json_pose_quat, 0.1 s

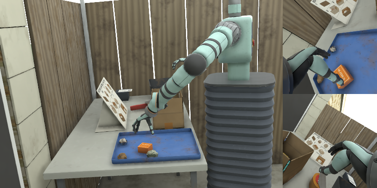R 388 -288 288, 34 47 -82, 77 36 53, 52, tips 13 7 104, 18 71 105, 3 72 105. L 407 393 101, 1 -1 -100, -99 11 -1, 80, tips 13 7 104, 18 -86 105, 3 -85 105. Base. Camera -116 1678 660, 36 -90 -25, -93 -35 -8
{"right": {"position": [0.388, -0.288, 0.288], "rotation": [0.033, 0.477, 0.825, 0.302], "gripper": 0.052, "thumb": [0.013, 0.007, 0.104], "index": [0.018, 0.071, 0.105], "middle": [0.003, 0.072, 0.105]}, "left": {"position": [0.407, 0.393, 0.101], "rotation": [0.000, -0.669, 0.743, -0.006], "gripper": 0.080, "thumb": [0.013, 0.007, 0.104], "index": [0.018, -0.086, 0.105], "middle": [0.003, -0.085, 0.105]}, "base": [0.000, 0.000, 0.000]}

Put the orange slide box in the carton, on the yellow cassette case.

{"right": {"gripper": 0.051, "middle": [0.003, 0.071, 0.105]}, "left": {"position": [0.401, 0.412, 0.086], "rotation": [0.000, -0.677, 0.736, -0.001]}}
